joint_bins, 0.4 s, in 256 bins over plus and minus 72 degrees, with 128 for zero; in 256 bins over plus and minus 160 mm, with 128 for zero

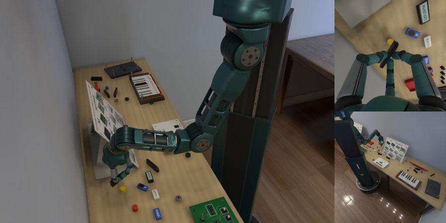R joints 47 16 94 -32 -85 -130, 330 -353 104, 0 -1 -100, 20 98 -1, 11, tips 0 -16 152, 11 6 150, -11 6 151. Torso joints 756. Base. Camera 917 199 954, -71 -40 -58, -47 88 -3

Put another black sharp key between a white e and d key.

132 124 134 129 129 125 0 128 128 128 129 127 129 127 128 128 128 128 128 128
